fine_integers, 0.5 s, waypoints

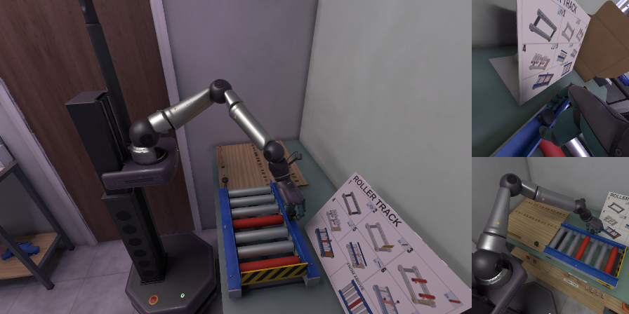R 596 -269 107, 0 1 -100, 39 -92 -1, 41, tips 15 17 124, 20 74 126, 7 73 125, -10 40 59, -22 41 54. Base. Camera 325 -833 745, 10 83 -55, 99 -13 -3
59571,-26934,10693,-30686,-6193,-3,4072,1493,1745,12398,1998,7352,12591,698,7282,12499,-1009,4008,5904,-2224,4121,5370,0,0,0

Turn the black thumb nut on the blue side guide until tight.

59494,-26967,10766,-26924,-16133,-34,3720,1498,1986,12444,2355,7303,12508,604,7303,12505,-1006,4017,6411,-2089,3920,5896,-12,-3,-1
